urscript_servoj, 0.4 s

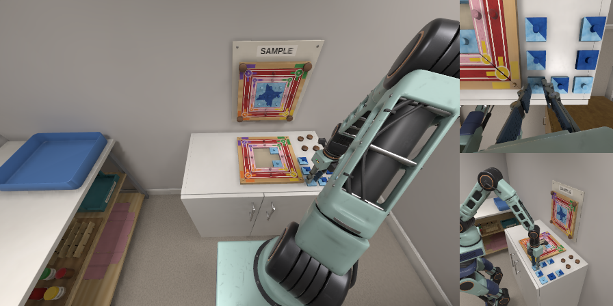R joints 39 40 4 113 -6 28 -46, 389 -261 834, -1 1 -100, 26 -97 -1, 28. Torso joints 378. Base. Camera -3 133 1509, 63 -1 -77, -2 -100 0
servoj([0.6868, 0.6907, 0.0729, 1.9730, -0.1026, 0.4932, -0.8047])
rq_move(202)
set_torso([0.378])
set_base([0.000, 0.000, 0.0000])

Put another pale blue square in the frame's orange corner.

servoj([0.6857, 0.6952, 0.0720, 1.9732, -0.1036, 0.4884, -0.8036])
rq_move(254)
